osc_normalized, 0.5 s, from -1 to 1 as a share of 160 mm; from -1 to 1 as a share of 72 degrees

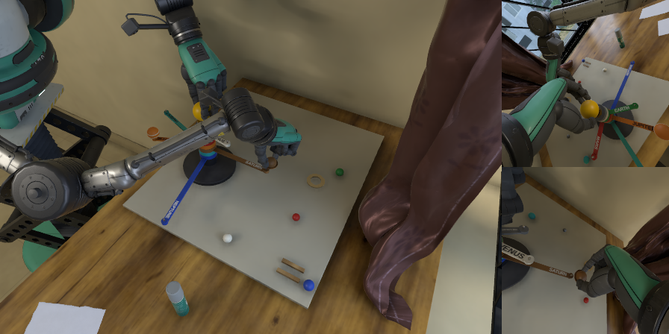R 669 -177 132, 0 1 -100, 65 76 0, 9, tips 16 30 124, 15 63 125, 6 45 64, -10 42 58, -22 42 52. L 515 -87 201, 0 0 -100, -58 82 1, 36, tips 15 -20 125, 24 -72 126, 6 -71 125, -10 -40 66, -22 -39 60. Base. Camera 631 -669 641, -1 68 -74, 100 1 0

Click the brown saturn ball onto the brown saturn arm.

[0.000, 0.000, 0.000, 0.000, 0.000, 0.000, 1.00, 0.000, 0.000, 0.000, 0.000, 0.000, 0.000, 0.000, 0.000, 0.000, 0.000, 0.000, 0.000, 0.000, 0.000, 0.000, -0.002, -0.001, -0.044, 0.000, 0.000, 0.000, 0.61, 0.010, -0.135, -0.033, -0.007, 0.079, -0.019, 0.000, 0.040, -0.016, 0.000, 0.000, -0.024, 0.006, 0.000, -0.022, 0.000, 0.000, 0.000]
